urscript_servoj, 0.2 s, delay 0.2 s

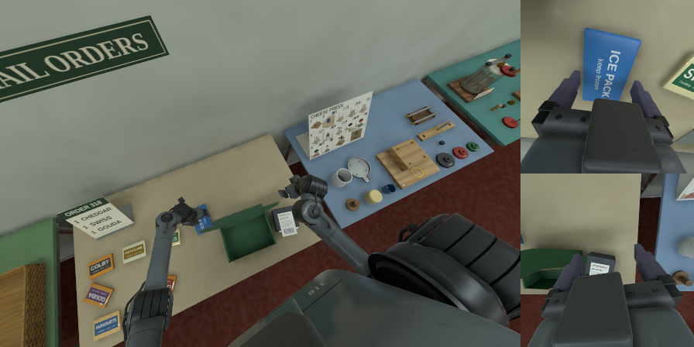R joints -24 5 -14 130 65 -82 -51, 323 -259 268, 34 -1 -94, 0 -100 1, 94. L joints 27 13 -36 46 -45 -54 -119, 476 189 41, 0 0 -100, 12 99 0, 94. Torso joints 706. Base. Head -32 69. Camera 207 -30 994, 31 -19 -93, -53 -85 0
servoj([-0.4140, 0.0906, -0.2492, 2.2751, 1.1378, -1.4397, -0.8963]) # right
rq_move(0) # right
servoj([0.4663, 0.2186, -0.6236, 0.8034, -0.7786, -0.9338, -2.0791]) # left
rq_move(0) # left
set_torso([0.706])
set_base([0.000, 0.000, 0.0000])
set_head([-0.5607, 1.2000])

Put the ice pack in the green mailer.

servoj([0.5051, 0.1742, -0.6698, 0.6577, -0.6862, -0.8529, -2.1497]) # left
set_base([0.000, 0.000, 0.0002])
